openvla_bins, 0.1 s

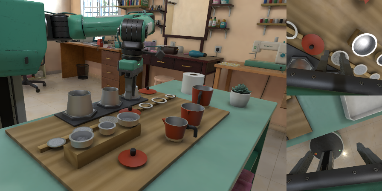R -524 -117 485, -6 95 30, -74 16 -65, 110. L -44 -5 701, -7 95 31, -28 28 -92, 27. Base. Camera 337, 6 -95 -31

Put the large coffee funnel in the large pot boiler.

128 128 128 128 128 128 255 128 133 112 128 128 128 62 128 128 128
